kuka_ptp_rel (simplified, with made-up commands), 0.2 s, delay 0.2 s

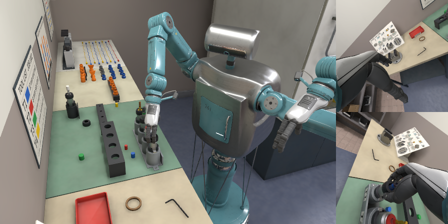R joints 155 8 -146 113 106 -11 47, 498 -30 987, -1 0 -100, 77 64 0, 34, tips 14 22 124, 25 70 125, 6 71 125. L joints 36 90 34 120 102 -109 32, 339 412 1181, 0 0 -100, -100 0 0, 96, tips 15 12 123, 21 -106 124, 4 -106 125. Torso joints 234. Base. Camera 980 618 1604, -56 -65 -52, -77 63 4

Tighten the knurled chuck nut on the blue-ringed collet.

R: PTP_REL {A1 -1.43, A2 -0.39, A3 5.63, A4 -0.15, A5 -0.60, A6 -14.18, A7 14.31}
R: GRIP(18.8)
L: PTP_REL {A1 0.01, A2 0.49, A3 0.01, A4 -0.33, A5 0.29, A6 0.23, A7 -0.10}
SET_torso({t1 -1.9})
